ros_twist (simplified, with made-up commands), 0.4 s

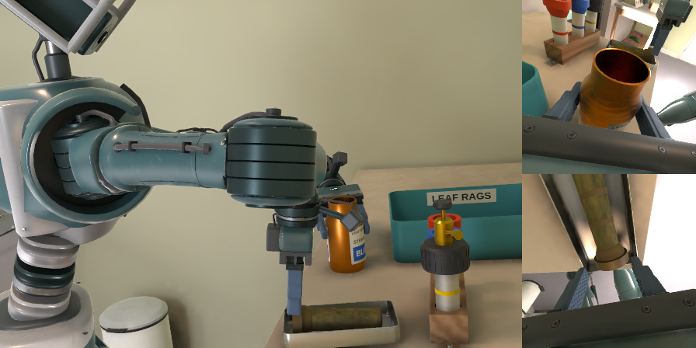R 313 -224 888, -11 5 -99, -40 -92 0, 63. L 507 -8 900, -24 -91 -35, -97 25 1, 72. Base. Camera 15 -1061 1280, 29 93 -21, 94 -32 -11

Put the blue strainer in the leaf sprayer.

right_twist: {linear: {x: 0.119, y: -0.026, z: 0.119}, angular: {x: -0.05, y: -0.02, z: -0.61}}
right_gripper: {position: 0.063}
left_twist: {linear: {x: 0.000, y: 0.000, z: 0.000}, angular: {x: 0.00, y: 0.00, z: 0.00}}
left_gripper: {position: 0.062}
cmd_vel: {linear: {x: 0.000, y: 0.000}, angular: {z: 0.000}}
